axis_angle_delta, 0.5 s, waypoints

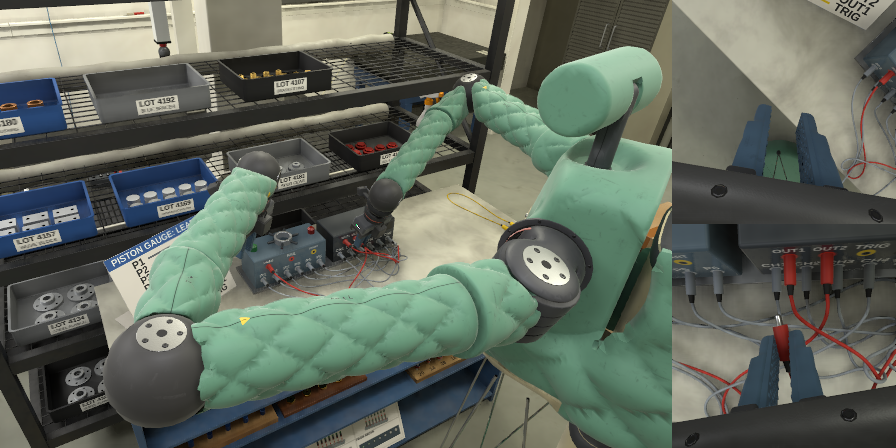R 601 -95 131, 37 -8 -93, -20 -98 0, 11. L 655 306 309, 25 4 -97, 18 -98 0, 23. Camera -21 901 957, 49 -68 -55, -80 -60 3

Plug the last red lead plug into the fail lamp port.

right position: 7.7 12.2 -3.4; rotation: 0.01 -0.02 -1.00 11.0; gripper: 0.0
left position: -0.2 0.0 0.1; rotation: 0.39 -0.90 -0.19 0.1
